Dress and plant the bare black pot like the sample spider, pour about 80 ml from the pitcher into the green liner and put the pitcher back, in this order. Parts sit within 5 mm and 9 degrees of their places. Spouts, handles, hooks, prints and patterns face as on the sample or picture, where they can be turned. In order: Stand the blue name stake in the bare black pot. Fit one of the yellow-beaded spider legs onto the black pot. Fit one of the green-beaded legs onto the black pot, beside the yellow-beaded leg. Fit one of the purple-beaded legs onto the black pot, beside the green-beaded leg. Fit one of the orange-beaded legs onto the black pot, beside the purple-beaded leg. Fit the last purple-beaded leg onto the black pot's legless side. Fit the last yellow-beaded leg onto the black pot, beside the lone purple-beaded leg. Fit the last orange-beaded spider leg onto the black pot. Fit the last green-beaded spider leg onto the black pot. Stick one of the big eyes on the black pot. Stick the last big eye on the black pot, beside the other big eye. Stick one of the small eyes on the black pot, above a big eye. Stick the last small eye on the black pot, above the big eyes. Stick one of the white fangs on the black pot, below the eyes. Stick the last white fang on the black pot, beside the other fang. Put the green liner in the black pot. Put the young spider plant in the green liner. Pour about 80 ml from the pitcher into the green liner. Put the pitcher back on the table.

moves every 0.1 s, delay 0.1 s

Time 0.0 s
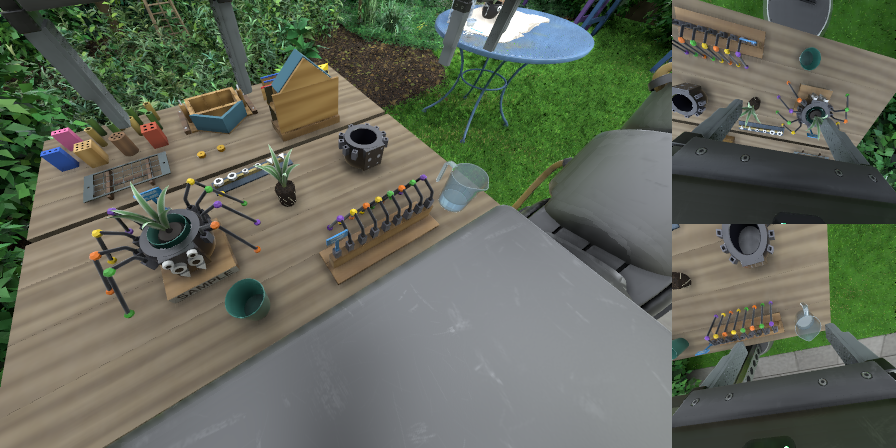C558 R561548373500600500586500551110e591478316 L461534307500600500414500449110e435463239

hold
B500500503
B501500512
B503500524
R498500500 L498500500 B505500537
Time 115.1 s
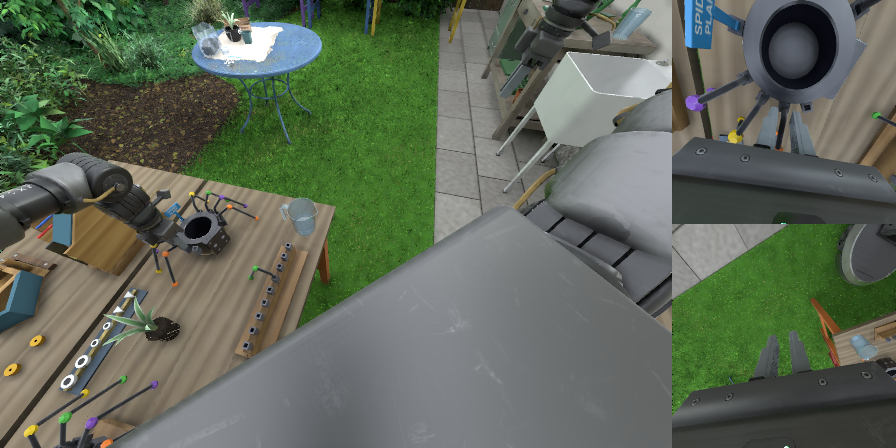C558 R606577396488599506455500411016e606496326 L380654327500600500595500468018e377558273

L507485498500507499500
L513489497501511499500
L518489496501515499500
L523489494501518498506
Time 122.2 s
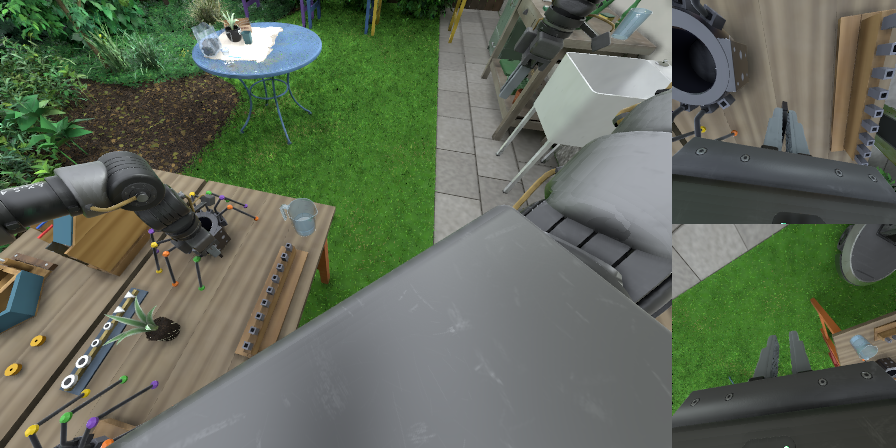C558 R606577396488599506455500411016e606497326 L411647318504600501583498445007e377551274

L474500508499480501500
L476500508499480501500
L477500508499479501500
L478500507500479501500
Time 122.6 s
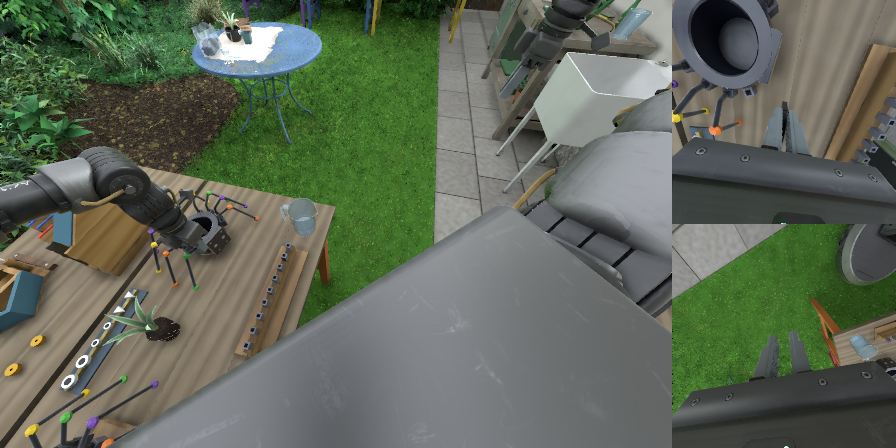C558 R606577396488599506455500411016e606497326 L402647322502600501595498470007e375552272

L478499507500480501500
L480499506500480501500
L482499506499481501500
L484499505499483501500
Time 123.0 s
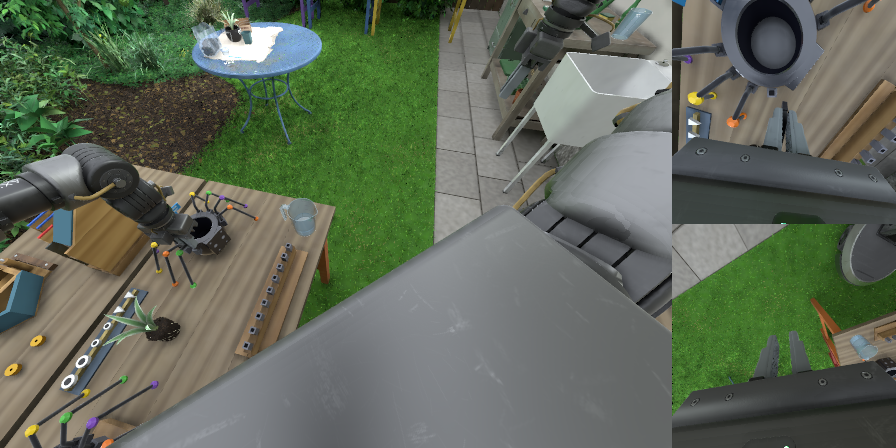C558 R606577396488599506455500411016e606497326 L393647324501600501600499498007e375554271

L488500505500487501500
L491501503500491501500
L494501502500495501500
hold
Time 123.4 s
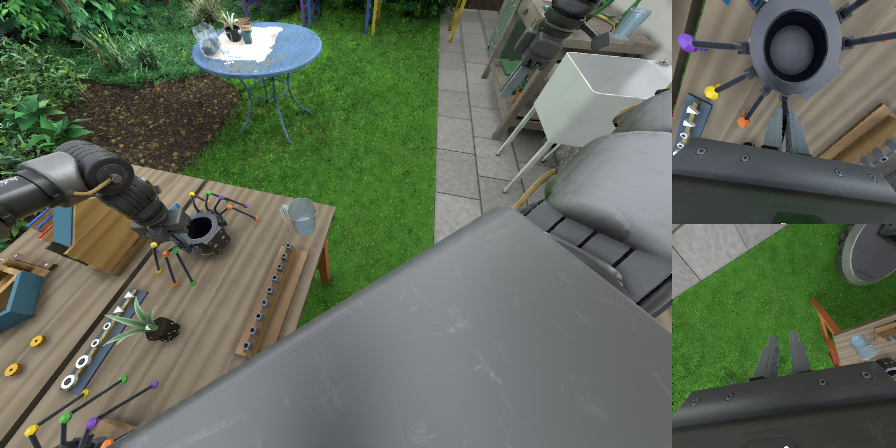C558 R606577396488599506455500411016e606497326 L389647326500600500599500513007e375555271

hold
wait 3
L501504500500500499500
L502509500
L502513500
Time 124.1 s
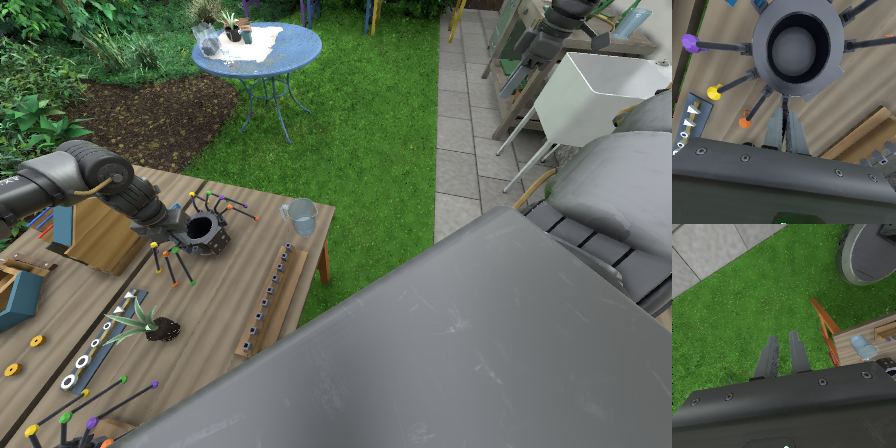C558 R606577396488599506455500411016e606497326 L389648326500600500599500515007e375555272

L501514501
L500515501500500500500
L500517500
L500516500
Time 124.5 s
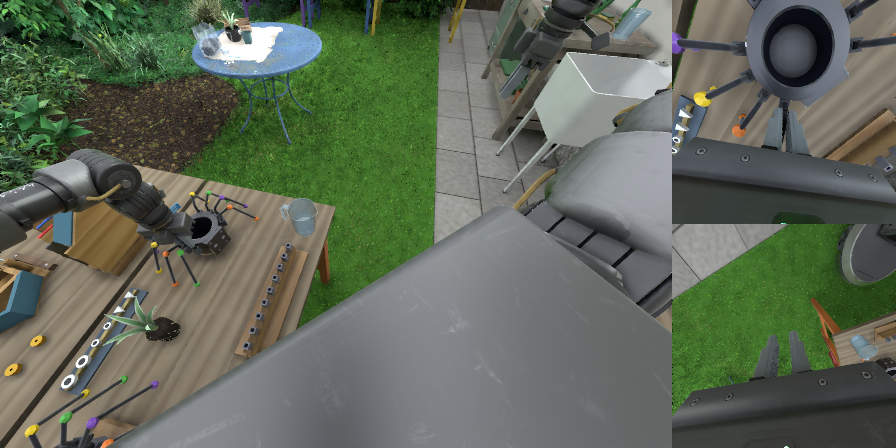C558 R606577396488599506455500411016e606497326 L389653326500600500599500515007e377559272

L500514500
L500509500
hold
hold
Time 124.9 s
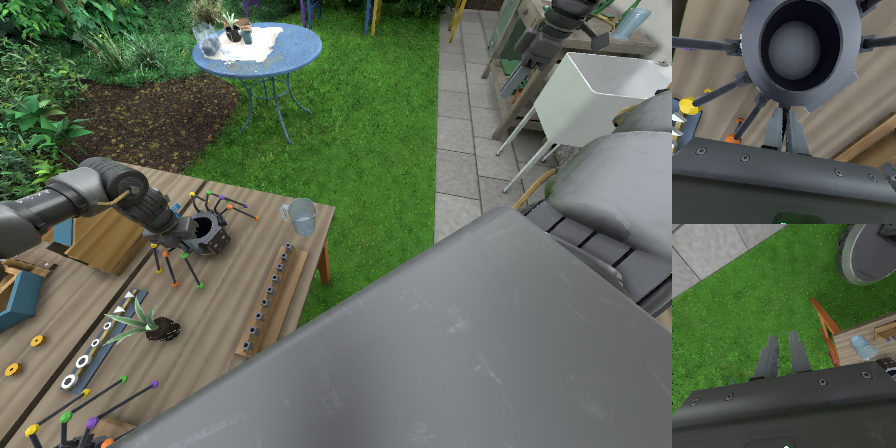C558 R606577396488599506455500411016e606497326 L389657327500600500599500515007e378561273

hold
L500504500500500499511
hold
hold
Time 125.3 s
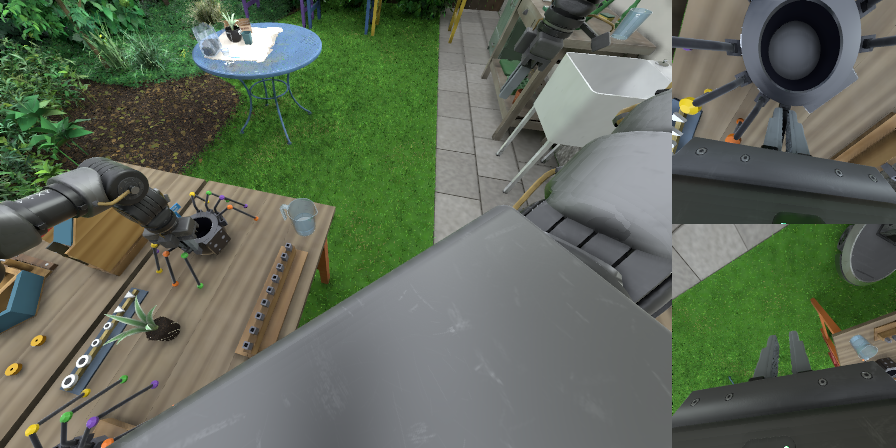C558 R606577396488599507455500411016e606497326 L389657327500600500599500515007e377561273

L500501500
L500498499
L500493499
L499486499
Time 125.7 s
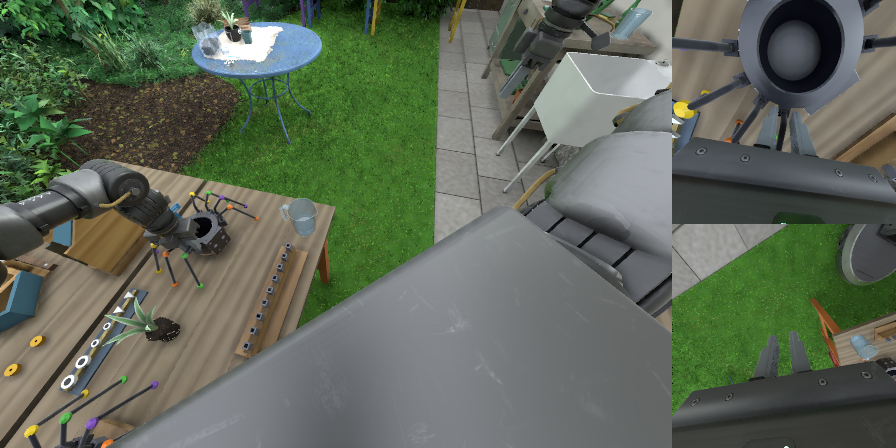C558 R606577396488599506455500411016e606496326 L389658326501600500599499515018e378562273

L498476499
L496469496501501500500e489475493
L489467489504505500500e477475480
L481472480508509499500e464479463
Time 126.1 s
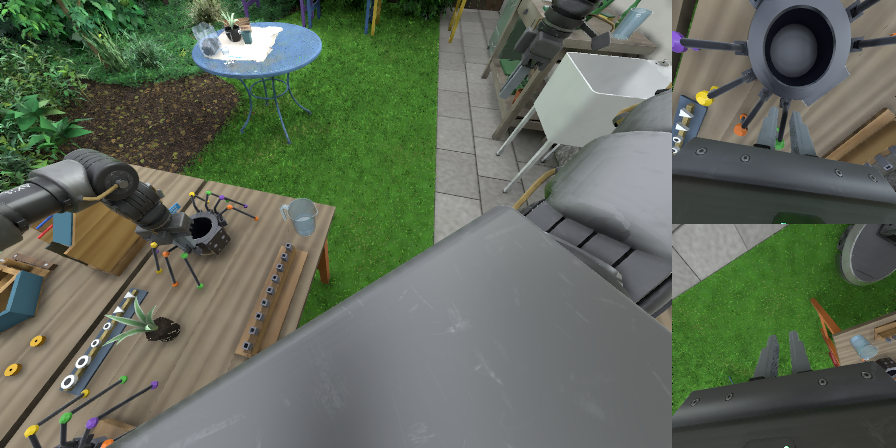C558 R606577396488599506455500411016e606497326 L389652326501600500599499515018e375556271

L472479471511512498500
L467488464513514497518
L465496459513515497500
L465501457513514497500
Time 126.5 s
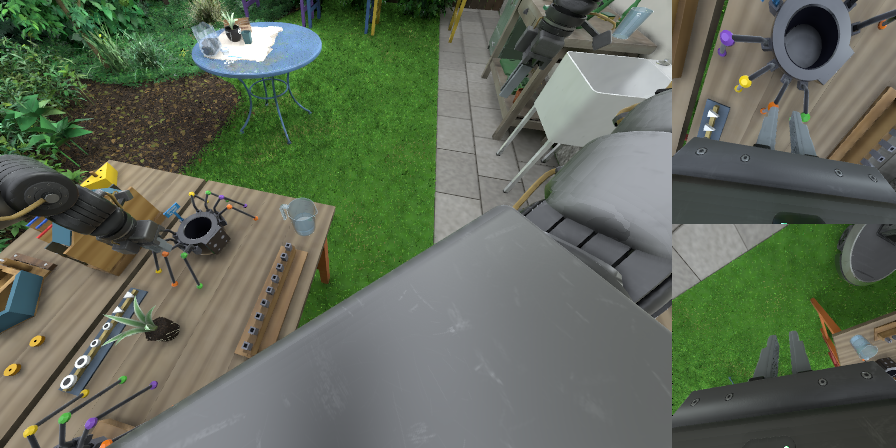C558 R606577396488599506455500411016e605496326 L379641316503599514600497499018e360550252

L466506455512514497500
L467510455511513497500
L468513454511512497500
L468515454510512497500
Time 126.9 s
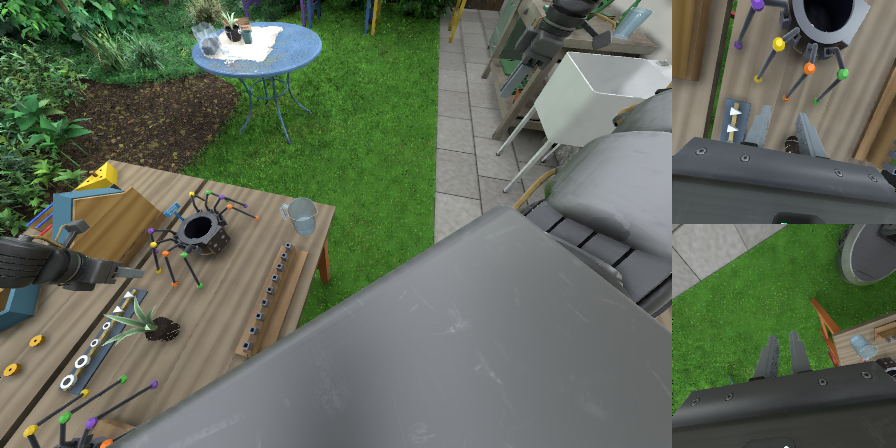C558 R606577396488599506455500411016e606496326 L366642299511595528598495480036e348552223

L469517454510512496500
L470519455510511496500
L471520454510511497500
L471521454510511497500
